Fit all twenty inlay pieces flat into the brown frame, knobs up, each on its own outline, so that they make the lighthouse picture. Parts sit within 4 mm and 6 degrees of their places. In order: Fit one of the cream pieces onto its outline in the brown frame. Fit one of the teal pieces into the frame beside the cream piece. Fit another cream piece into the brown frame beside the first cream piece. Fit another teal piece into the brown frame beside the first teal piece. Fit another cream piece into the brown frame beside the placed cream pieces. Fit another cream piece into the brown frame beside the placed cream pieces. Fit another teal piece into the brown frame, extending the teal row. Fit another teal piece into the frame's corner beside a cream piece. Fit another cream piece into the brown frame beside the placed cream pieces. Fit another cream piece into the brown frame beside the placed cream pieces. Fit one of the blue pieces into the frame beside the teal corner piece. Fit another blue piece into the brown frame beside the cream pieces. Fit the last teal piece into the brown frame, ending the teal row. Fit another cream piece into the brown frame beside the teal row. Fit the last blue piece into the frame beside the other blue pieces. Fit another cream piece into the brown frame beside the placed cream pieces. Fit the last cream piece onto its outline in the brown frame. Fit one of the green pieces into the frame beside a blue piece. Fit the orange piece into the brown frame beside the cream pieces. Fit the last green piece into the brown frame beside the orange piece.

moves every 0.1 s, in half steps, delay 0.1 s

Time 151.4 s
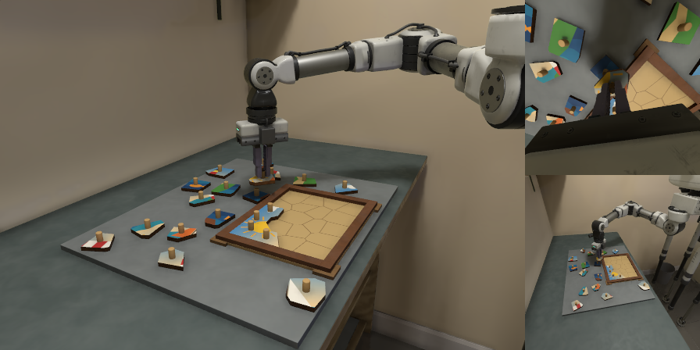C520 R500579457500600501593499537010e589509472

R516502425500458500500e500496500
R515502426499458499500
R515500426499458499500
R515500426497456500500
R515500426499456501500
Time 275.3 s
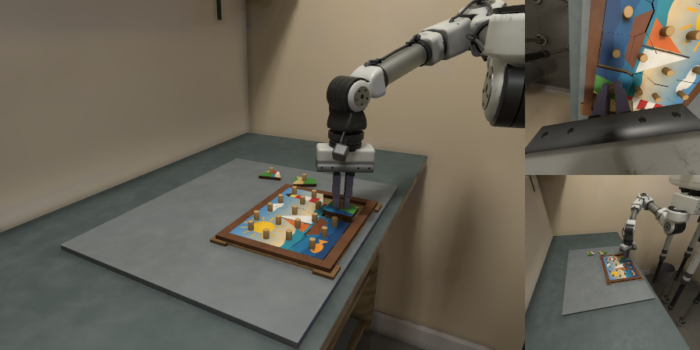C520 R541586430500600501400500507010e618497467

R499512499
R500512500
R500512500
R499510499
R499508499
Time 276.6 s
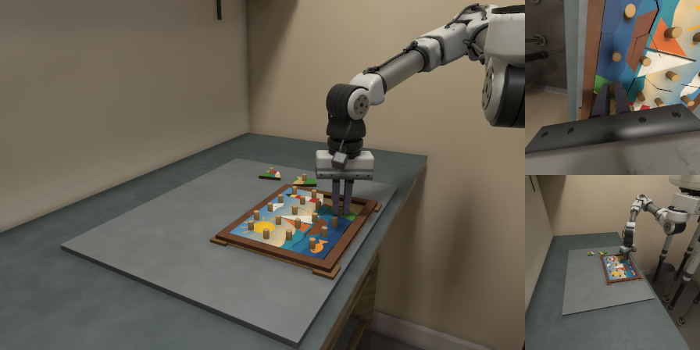C520 R541590430500600501400500507010e617500468

hold
hold
hold
R500496500
R500490500
R499478501
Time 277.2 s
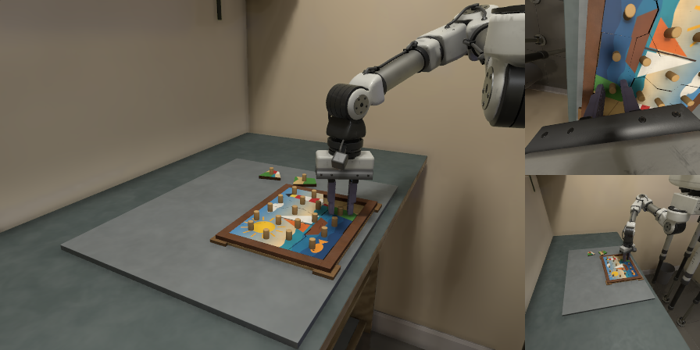C520 R541590430500600501400500507028e617500468

R499468504
R492466517
R481472537e503484494
R469482559e496492499
R460492580e489502503
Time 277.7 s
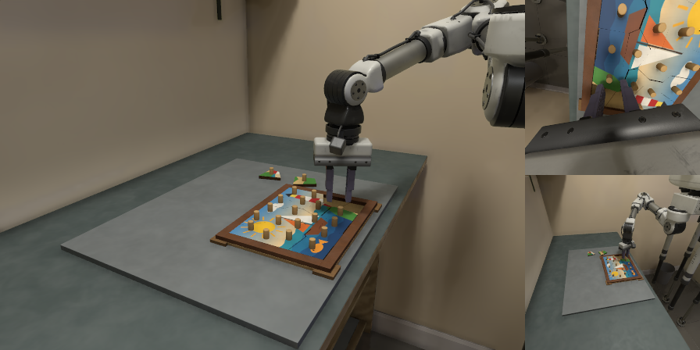C520 R538583434500600501400500507028e618496466

R454498592e482510508
R452500597e476514511
R452500597e472518512
R450500599e466518512
R450500599e462514511
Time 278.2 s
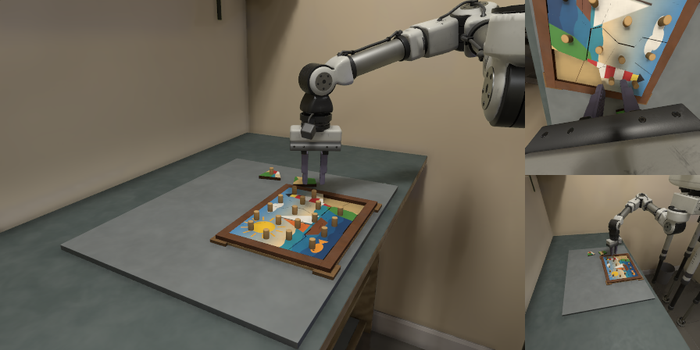C520 R527582457500600500400500507028e612499469

R449500598e456516511
R452500597e454518511
R452500597e451522511
R452500595e448518508
R454502589
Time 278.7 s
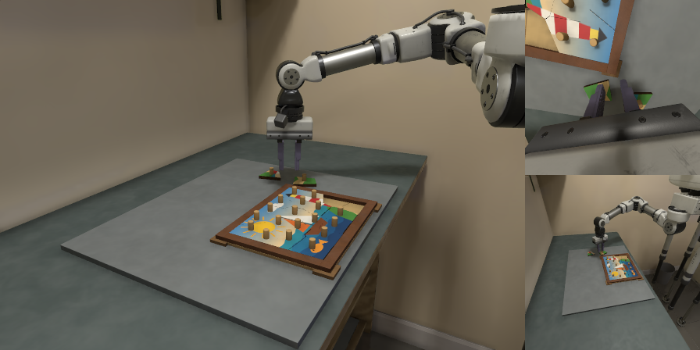C520 R515582479500600500400500507028e603503471

R461504576
R470508560
R480510539
R488514522
R496512510
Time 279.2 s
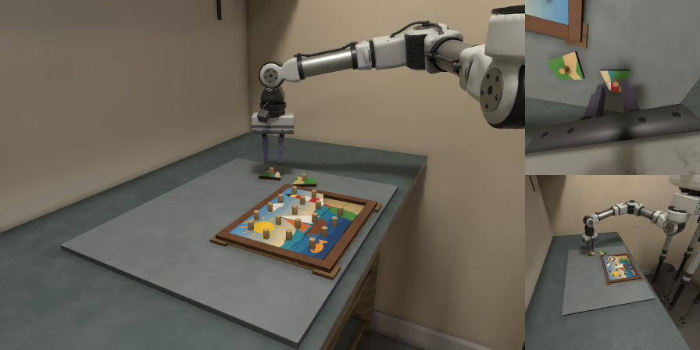C520 R506584497500600500400500507028e592508472

R499510504
hold
hold
hold
R499512499
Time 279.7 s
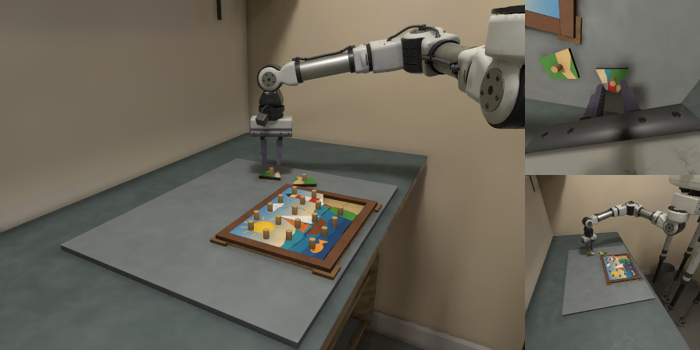C520 R506585498500600501400500507028e591510472

R499522499
R500530500e493510502
R500528500500502500472
R500518500
R500510500
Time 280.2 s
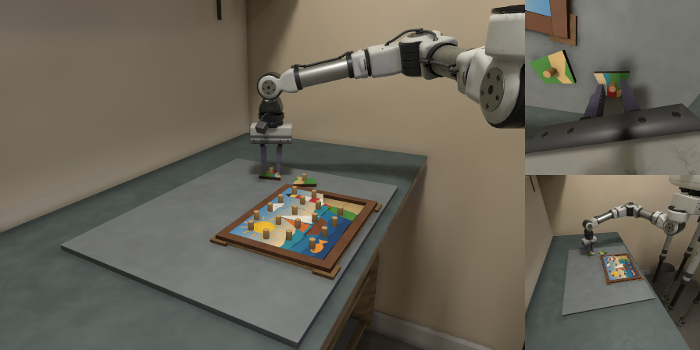C520 R505591498500600501400500508028e590512473

hold
hold
hold
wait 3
R500488500
R500474500
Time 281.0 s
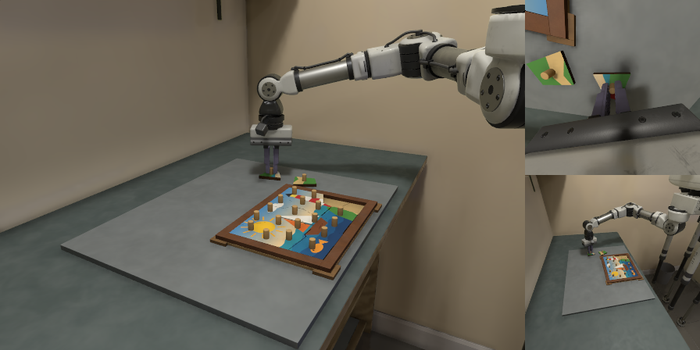C520 R505592498500600501400500508010e590512473

R500456500500498500500
R501450499500494500500
R503452494500484500500e508474497
R507464490499472499500e508476497
R511480483499464499500
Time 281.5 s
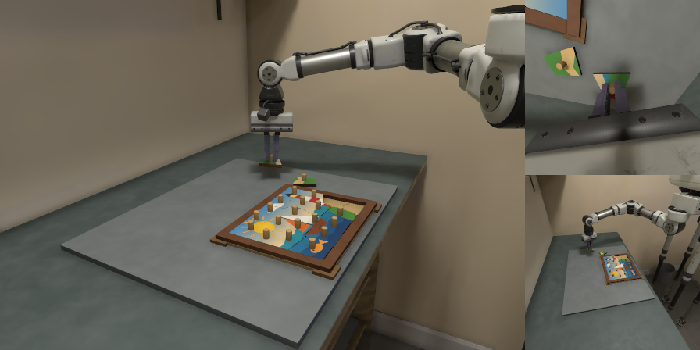C520 R506580497500600501400500498010e592507472

R515494478500460500500
R518500475500458500500
R519500474500458500500
R519500474499458499500e524496498
R518500473499458499500e521496498
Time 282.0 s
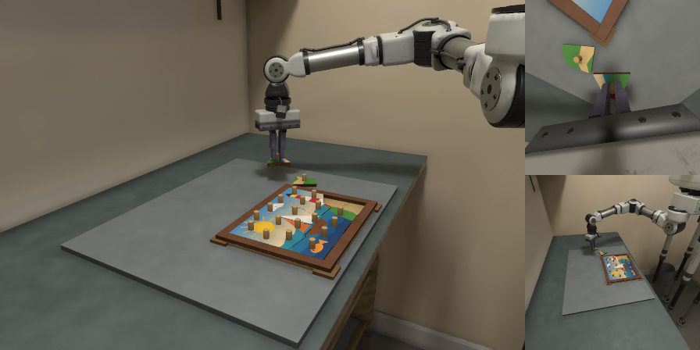C520 R510580492500600501406500466010e597506472

R519500474500460500500e521494498
R519500474500460500500e524498498
R519500474500458500500e524500498
R518500473499458499500e521502498
R518500473500458500500e523496497
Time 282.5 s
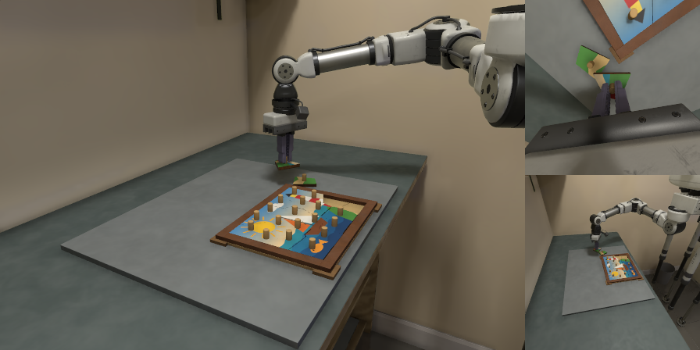C520 R515580484500600500426501432010e604506471

R519500474500458500500
R519500474500458500500
R516500474499458499500
R516500474499458499500
R519500474500458500500e521494495
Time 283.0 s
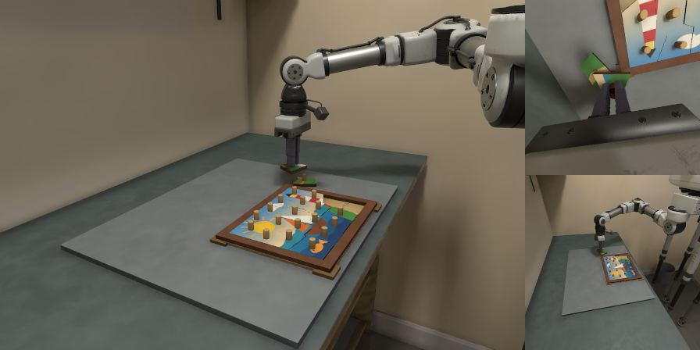C520 R519580478501600500452501412010e608506471

R520500473500460500500
R519500474500460500500
R516500474500458500500
R519502474500458500500
R519500474500458500500
